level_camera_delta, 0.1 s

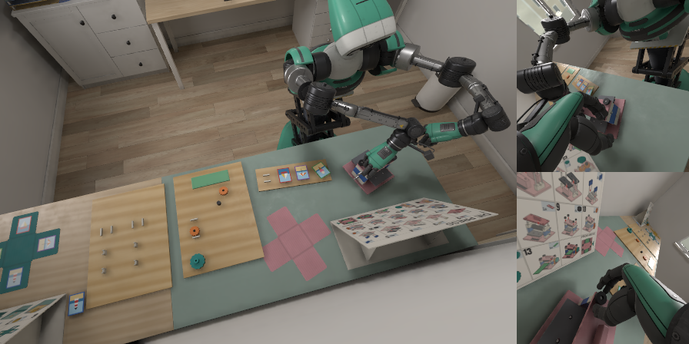R 419 898 424, 0 100 0, -83 0 -56, 28, tips 15 25 124, 24 68 125, 6 68 125, -10 42 61, -21 39 56. L 603 824 512, 0 100 1, 97 0 -26, 34, tips 15 -22 124, 23 -71 126, 7 -71 125, -10 -40 66, -22 -39 59. Base. Camera 1021, -3 90 43, 100 4 0

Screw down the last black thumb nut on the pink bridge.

R499500500501445499501t500500500i500500500m500500500r500498504l500499501 L499500500500500500500t500500500i500500500m499499500l500500500 B500500500
